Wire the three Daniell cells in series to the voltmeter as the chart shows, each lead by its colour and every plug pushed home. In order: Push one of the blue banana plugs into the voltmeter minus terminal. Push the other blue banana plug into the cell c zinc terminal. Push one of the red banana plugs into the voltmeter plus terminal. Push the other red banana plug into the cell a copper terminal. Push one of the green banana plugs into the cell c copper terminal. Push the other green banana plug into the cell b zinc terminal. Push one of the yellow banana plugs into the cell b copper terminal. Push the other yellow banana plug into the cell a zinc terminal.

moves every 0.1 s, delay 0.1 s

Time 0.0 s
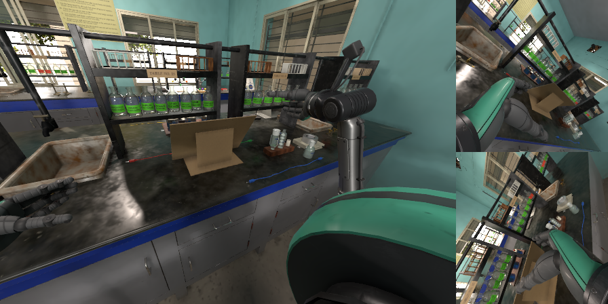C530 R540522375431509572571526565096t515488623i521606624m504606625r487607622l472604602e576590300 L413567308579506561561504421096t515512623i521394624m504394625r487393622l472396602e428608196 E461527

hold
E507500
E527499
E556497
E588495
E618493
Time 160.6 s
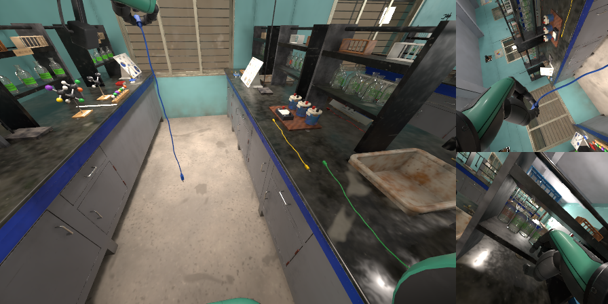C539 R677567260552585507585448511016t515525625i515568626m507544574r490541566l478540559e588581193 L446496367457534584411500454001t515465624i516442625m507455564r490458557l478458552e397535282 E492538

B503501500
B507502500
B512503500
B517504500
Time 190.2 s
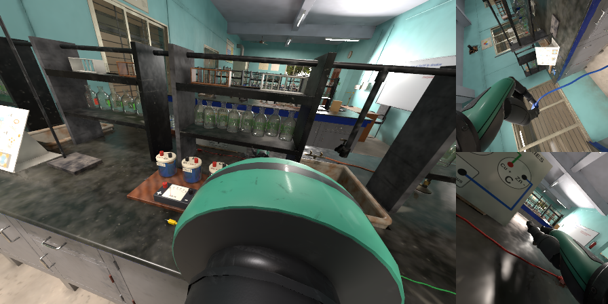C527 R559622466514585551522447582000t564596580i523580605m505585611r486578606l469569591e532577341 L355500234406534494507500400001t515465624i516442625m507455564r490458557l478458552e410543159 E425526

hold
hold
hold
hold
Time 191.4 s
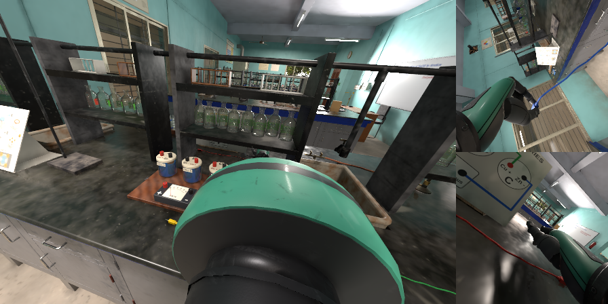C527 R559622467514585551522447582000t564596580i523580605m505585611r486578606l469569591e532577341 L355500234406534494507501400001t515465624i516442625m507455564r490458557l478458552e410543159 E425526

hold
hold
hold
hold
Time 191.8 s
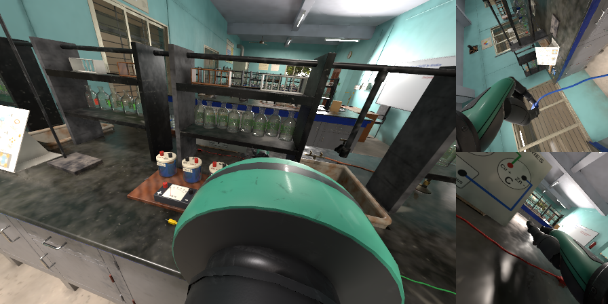C527 R559622467514585551522447582000t564596580i523580605m505585611r486578606l469569591e532577341 L355500234406534494507501400001t515465624i516442625m507455564r490458557l478458552e410543159 E425526

hold
hold
R500501499499500500500
R500503498498500500500
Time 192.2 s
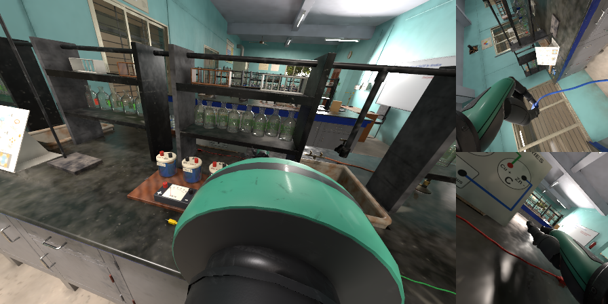C527 R559622467514585551522447582000t564596580i523580605m505585611r486578606l469569591e532577341 L355500234406534494507501400001t515465624i516442625m507455564r490458557l478458552e410543159 E425526

R499504497497500501500
R499504497497500501500
R499504497497500501500
R499505497497500501500
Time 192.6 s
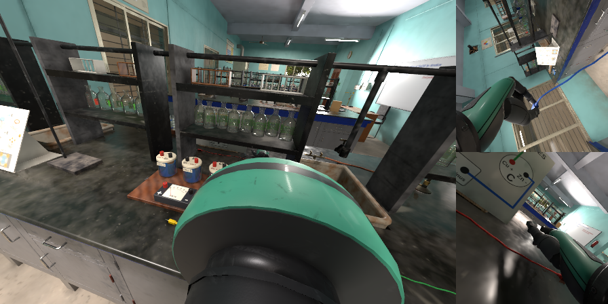C527 R559623465513587548523451584000t564596580i523580605m505585611r486578606l469569591e532577341 L355500234406534494507501400001t515465624i516442625m507455564r490458557l478458552e410543159 E425526

R499505497497500501500
R500504497497500501500
R500504497497500501500
R499504497497500501500
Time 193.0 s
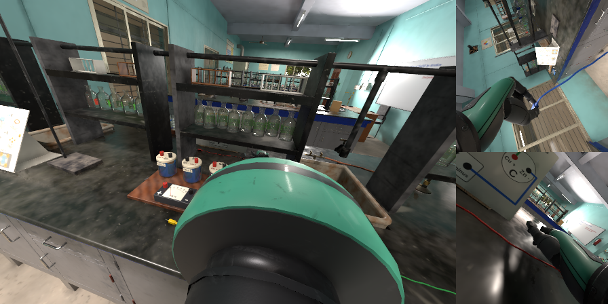C527 R558625464512589544523454586000t564596580i523580605m505585611r486578606l469569591e532577341 L355500234406534494507501400001t515465624i516442625m507455564r490458557l478458552e410543159 E425526

R499504497497500500500
R499504497497500500500
R499504497497500501500
R500500500500500500500
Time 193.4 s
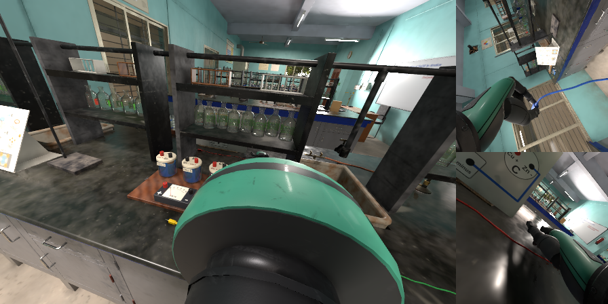C527 R558627463512591540524458588000t564596580i523580605m504586611r486578606l469569591e532577341 L355500234406534494507501400001t515465624i516442625m507455564r490458557l478458552e410543159 E425526

R501499501m501497500
hold
hold
hold
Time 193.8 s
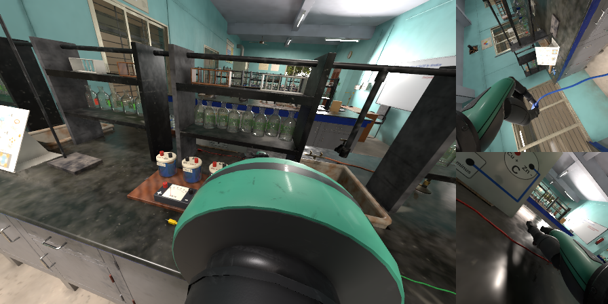C527 R558627463512591541523458587000t564596580i523580605m505584611r486578606l469569591e533577341 L355500234406534494507500400001t515465624i516442625m507455564r490458557l478458552e410543159 E425526

hold
hold
hold
hold
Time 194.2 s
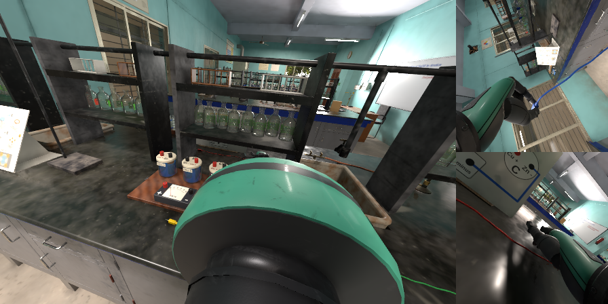C527 R558627463512591541523458587000t564596580i523580605m505584611r486578606l469569591e533577341 L355500234406534494507501400001t515465624i516442625m507455564r490458557l478458552e410543159 E425526

R500500500
Rm499500500
hold
hold
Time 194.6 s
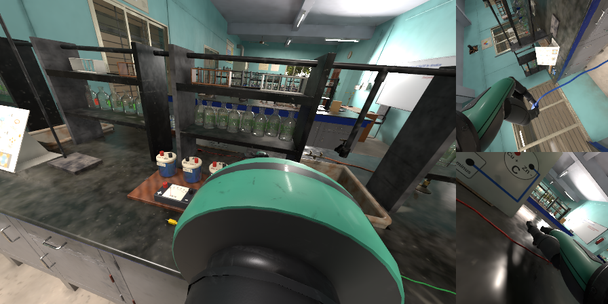C527 R558627463512591541523457587000t564596580i523580605m505584611r486578606l469569591e533577341 L355500234406534494507501400001t515465624i516442625m507455564r490458557l478458552e410543159 E425526

hold
hold
hold
hold
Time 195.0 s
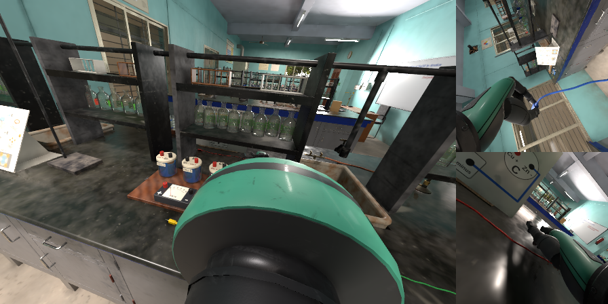C527 R558627463512591541523457587000t564596580i523580605m504584611r486578606l469569591e532577341 L355500234406534494507501400001t515465624i516442625m507455564r490458557l478458552e410543159 E425526

Rm501500500
R500500500499500501500
B500505500
B499515500
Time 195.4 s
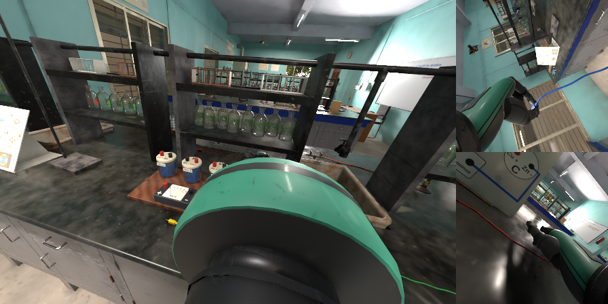C527 R558627463511591540524458588000t564596580i523580605m505584611r486578606l469569591e532577341 L355500234406534494507501400001t515465624i516442625m507455564r490458557l478458552e410543159 E425526

Rm500500501 B499527500
B498537500
Rm500496501 B498545500
Rm500496500 B498553500
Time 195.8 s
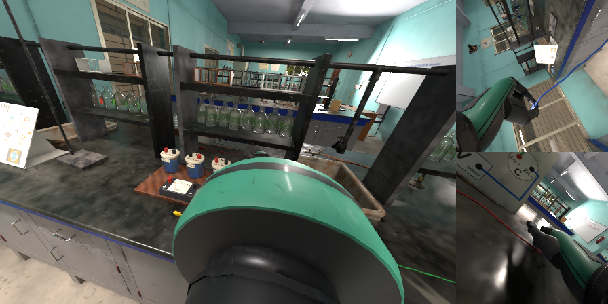C527 R558627463511591540524458588000t564596580i523580605m505586611r486578606l469569591e533576343 L356500234406534493507500400001t515465624i516442625m507455564r490458557l478458552e411543161 E425526

B498558500
Rm500497500 B497562500
B497564500
Rm499497500 B497564500
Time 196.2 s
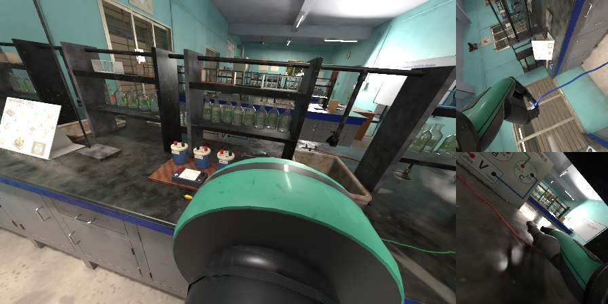C527 R558627463511591540524458588000t564596580i523580605m505585611r486578606l469569591e533576344 L355500234406534494507500400001t515465624i516442625m507455564r490458557l478458552e411543162 E425526

B497560500
B497555500
Rm500500499 B498548500
Rm501501500 B499540500
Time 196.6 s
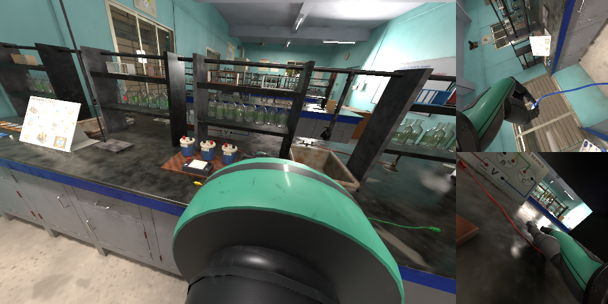C527 R558626463511591540524458588000t564596580i523580605m504582611r486578606l469569591e533577344 L355500234406534494507501400001t515465624i516442625m507455564r490458557l478458552e411543162 E425526

Rm501502500 B499530500
B499519500
Rm500501500 B500509500
B502510500
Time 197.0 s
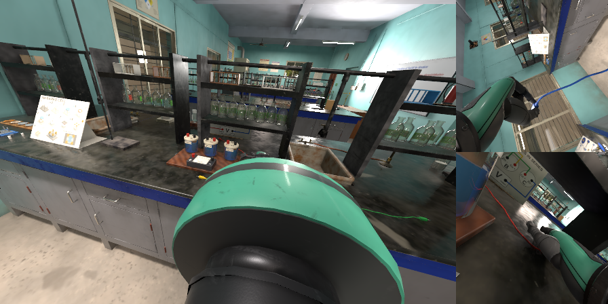C527 R558626464511591540524458588000t564596580i523580605m505584611r486578606l469569591e533577343 L355500234406534494507501400001t515465624i516442625m507455564r490458557l478458552e411543160 E425526

B503516500
B503518500
B502511501
Rm500498500
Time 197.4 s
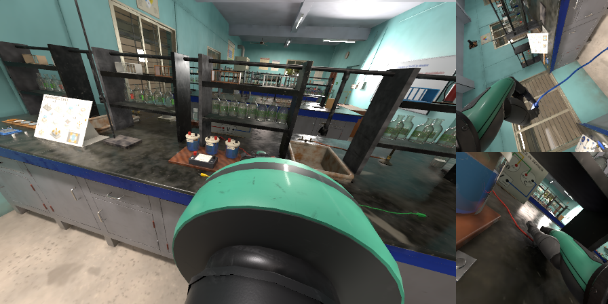C527 R558626463511591540524458588000t564596580i523580605m505585611r486578606l469569591e533576342 L355500234406534494507501400001t515465624i516442625m507455564r490458557l478458552e411543160 E425526

hold
hold
hold
hold
